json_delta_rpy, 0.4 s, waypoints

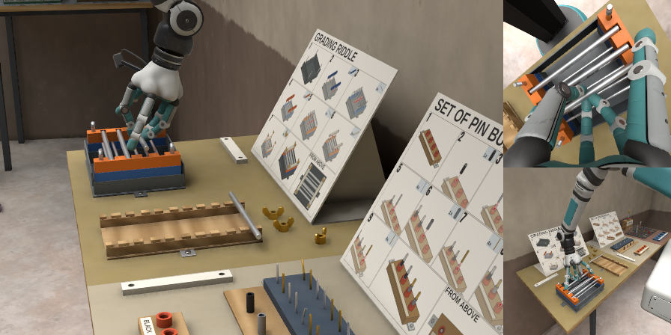R 528 42 87, -36 11 -93, 92 -9 -37, 6, tips 0 -14 147, 100 -32 140, 6 7 147, -6 8 147, -89 -29 145. Base. Camera 145 -1547 578, 34 88 -33, 93 -37 -1

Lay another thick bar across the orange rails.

{"arm": {"position": {"x": 0.8, "y": -4.0, "z": -11.8}, "rotation": {"roll": 0.6, "pitch": 0.3, "yaw": -1.1}, "grip": 0.00, "thumb": {"thumb_x": 0.0, "thumb_y": 8.0, "thumb_z": -4.0}, "index": {"index_x": 0.7, "index_y": -0.3, "index_z": -0.3}, "middle": {"middle_x": -6.1, "middle_y": -8.2, "middle_z": -5.5}, "ring": {"ring_x": 5.8, "ring_y": -5.8, "ring_z": -4.7}, "little": {"little_x": -0.1, "little_y": -0.1, "little_z": -0.1}}}
